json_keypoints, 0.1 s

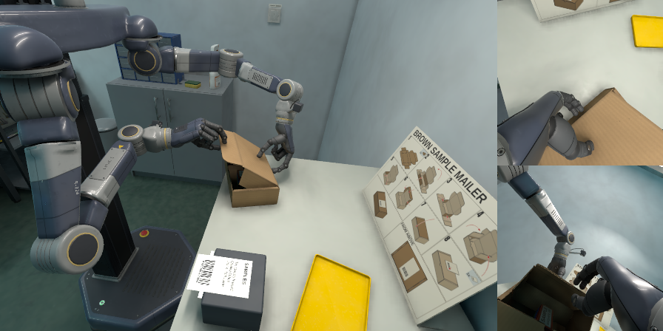R 381 9 959, 79 24 -57, 54 16 82, 15, tips 15 32 124, 23 62 126, 6 62 125, -10 40 66, -21 39 59. L 533 55 882, -62 -43 -65, -74 5 67, 57, tips 15 -10 124, 23 -83 125, 6 -83 125, -10 -40 66, -22 -39 59. Base. Camera 527 -619 1319, -7 82 -56, 99 13 6
{"right": {"points": [286.0, -19.0, 1026.7, 371.2, 6.5, 944.3, 390.4, 12.2, 973.5], "thumb": [14.7, 32.0, 124.1], "index": [23.2, 62.5, 125.6], "middle": [6.1, 62.3, 125.1], "ring": [-10.0, 40.4, 66.2], "little": [-21.1, 39.1, 59.4]}, "left": {"points": [607.7, 106.5, 959.9, 504.2, 56.8, 907.7, 561.3, 53.3, 855.4], "thumb": [14.7, -10.2, 124.2], "index": [23.3, -82.8, 125.0], "middle": [6.4, -82.6, 125.1], "ring": [-10.2, -40.3, 65.7], "little": [-21.6, -39.1, 59.4]}, "base": [0.0, 0.0, 0.000]}

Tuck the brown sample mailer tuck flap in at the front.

{"right": {"points": [283.8, -20.8, 1035.6, 363.8, 5.5, 948.4, 384.3, 12.0, 976.1], "thumb": [14.7, 31.9, 124.1], "middle": [6.1, 63.1, 125.2], "ring": [-10.1, 40.4, 66.3], "little": [-21.0, 39.6, 58.7]}, "left": {"points": [607.6, 106.5, 959.9, 504.3, 56.8, 907.5, 561.1, 53.3, 855.5], "thumb": [14.0, -10.6, 124.2], "index": [23.4, -82.8, 124.8], "middle": [6.3, -82.8, 125.1], "ring": [-10.2, -40.3, 65.8], "little": [-21.3, -39.1, 59.5]}, "base": [0.1, -0.1, 0.000]}
